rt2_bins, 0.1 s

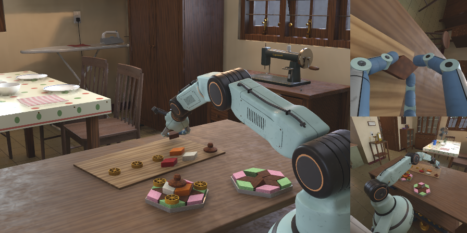R -506 -752 54, -54 -57 -62, -84 33 43, 33, tips 0 -28 147, 15 8 143, -23 18 147. Base. Camera 846 243 551, -78 -57 -25, -59 81 -1

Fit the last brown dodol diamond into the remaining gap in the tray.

0 135 146 131 150 123 134 222 128 128 128 128 128 128 128 128 128 128 128 128
